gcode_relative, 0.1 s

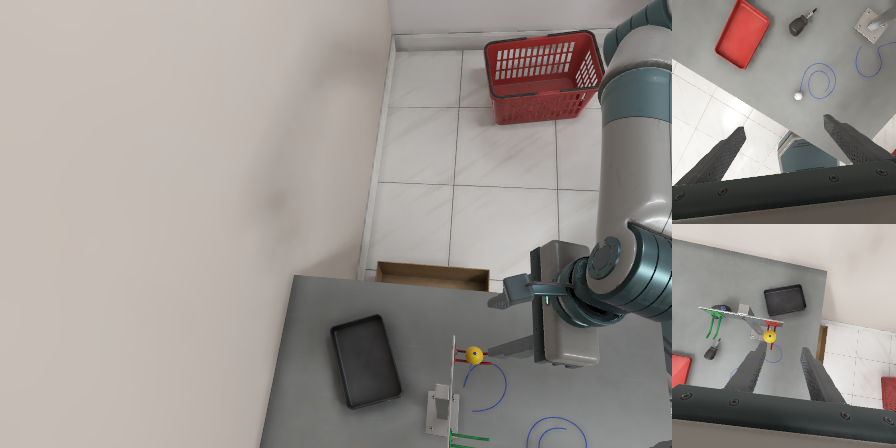R 761 -172 352, 28 -25 -93, -64 -77 2, 56. L 688 128 238, 0 0 -100, 0 -100 0, 128. Camera 931 -74 1053, -9 -46 -88, -83 53 -19

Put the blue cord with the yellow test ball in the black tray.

T1 G91 G1 X4.4 Y5.1 Z0.8 A0.1 B-0.3 C-0.3 S55.9
T2 G91 G1 X-0.4 Y1.1 Z-0.2
